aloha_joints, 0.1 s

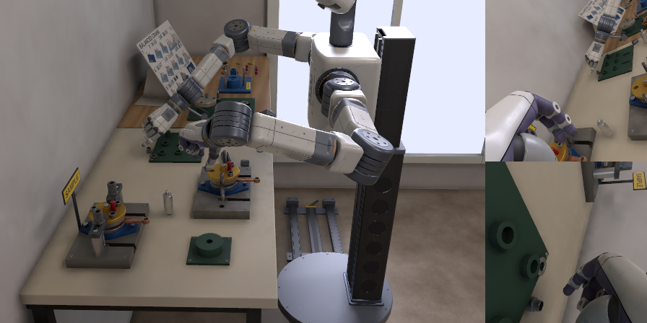R joints 94 28 -115 91 37 -25 10, 678 -33 50, 69 -12 -71, 17 98 0, 29, tips 15 16 125, 15 77 125, 6 43 74, -10 41 66, -21 39 60. L joints 93 94 -70 79 137 -90 -62, 417 527 282, 17 -26 -95, -53 79 -31, 31, tips 15 -24 124, 24 -70 126, 6 -70 125, -10 -40 65, -21 -39 59. Torso joints 647. Camera 279 1551 842, 4 -88 -48, -100 -4 -1
[1.617, 1.649, -1.216, 1.380, 2.386, -1.564, -1.078, 0.32, 0.015, -0.024, 0.124, 0.024, -0.070, 0.126, 0.006, -0.070, 0.125, -0.010, -0.040, 0.065, -0.021, -0.039, 0.059, 1.646, 0.481, -2.003, 1.594, 0.650, -0.438, 0.170, 0.30, 0.015, 0.016, 0.125, 0.015, 0.077, 0.125, 0.006, 0.043, 0.074, -0.010, 0.041, 0.066, -0.021, 0.039, 0.060, 0.647]

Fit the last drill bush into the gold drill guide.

[1.618, 1.649, -1.216, 1.381, 2.386, -1.564, -1.078, 0.33, 0.015, -0.023, 0.124, 0.024, -0.070, 0.126, 0.007, -0.070, 0.126, -0.010, -0.040, 0.065, -0.021, -0.039, 0.059, 1.638, 0.482, -1.999, 1.594, 0.641, -0.440, 0.173, 0.28, 0.015, 0.020, 0.125, 0.015, 0.075, 0.125, 0.006, 0.043, 0.074, -0.010, 0.041, 0.066, -0.021, 0.039, 0.060, 0.647]
